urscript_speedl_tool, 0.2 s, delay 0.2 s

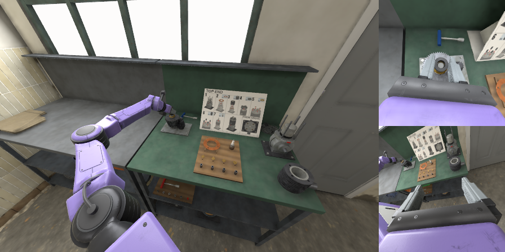R 383 210 -82, 4 50 87, 96 21 -17, 94. L -124 458 765, 35 65 67, 89 0 -46, 34. Head 43 38. Camera 608, 0 61 79, 100 0 0

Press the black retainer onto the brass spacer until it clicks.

speedl(in_tool([0.000, 0.000, 0.000, 0.00, 0.00, 0.00]), a=5) # right
rq_move(0) # right
speedl(in_tool([-0.029, -0.002, 0.024, 0.00, 0.00, 0.00]), a=5) # left
rq_move(189) # left
set_head([0.00, 0.00])
